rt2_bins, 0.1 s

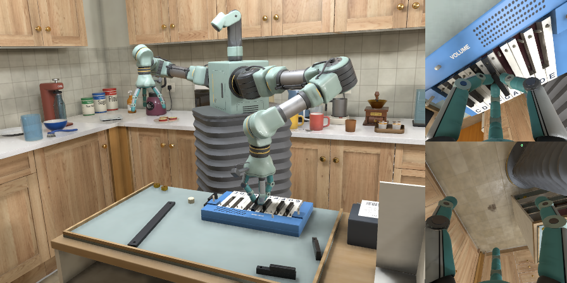R 375 -252 277, 0 0 -100, 0 100 0, 142, tips 0 -82 147, 71 41 147, -71 41 147. L 166 524 65, -3 -13 -99, 71 -70 6, 11, tips 0 16 146, 10 -8 145, -10 -8 145. Base. Camera 618 1488 505, -30 -93 -23, -95 32 -4

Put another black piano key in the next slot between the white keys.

0 128 128 128 128 128 128 0 128 128 128 128 128 128 128 128 128 128 128 126 132 125 128 255 128 128 128 128 128 128 128 128 128 128 128 128
